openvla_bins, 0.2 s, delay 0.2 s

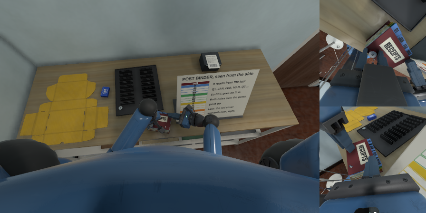R 62 51 816, -81 -10 58, 38 -85 37, 0. L -48 97 795, 0 41 91, 88 -44 20, 32. Base. Head 0 66. Camera 854, 0 -41 -91

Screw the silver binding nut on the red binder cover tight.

128 128 128 128 128 128 0 129 128 128 128 92 48 86 128 128 128 128 128
